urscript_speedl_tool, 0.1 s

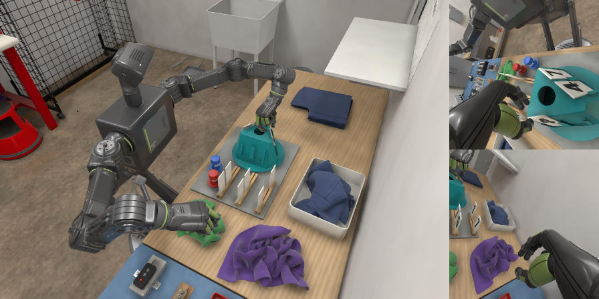R -83 699 420, 25 97 7, 93 -26 28, 21, tips 15 29 124, 23 65 125, 6 65 125, -10 40 66, -22 40 59. L 154 817 958, 23 96 -17, 90 -14 40, 26, tips 15 -27 124, 24 -69 125, 7 -66 125, -10 -40 64, -22 -39 59. Base. Camera 1020, -3 70 71, 100 4 0

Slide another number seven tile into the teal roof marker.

speedl(in_tool([0.000, 0.000, 0.000, 0.00, 0.00, 0.00]), a=5) # right
rq_move(200) # right
set_thumb([0.000, 0.000, 0.000]) # right
set_index([0.000, 0.000, 0.000]) # right
set_middle([0.000, 0.000, 0.000]) # right
set_ring([0.000, 0.000, 0.000]) # right
set_little([0.000, 0.000, 0.000]) # right
speedl(in_tool([-0.071, -0.125, -0.005, -0.29, 0.14, -1.36]), a=5) # left
rq_move(191) # left
set_thumb([0.000, 0.000, 0.000]) # left
set_index([0.003, 0.010, -0.001]) # left
set_middle([0.000, 0.000, 0.000]) # left
set_ring([0.000, 0.000, 0.000]) # left
set_little([0.000, 0.000, 0.000]) # left
set_base([0.000, 0.000, 0.00])
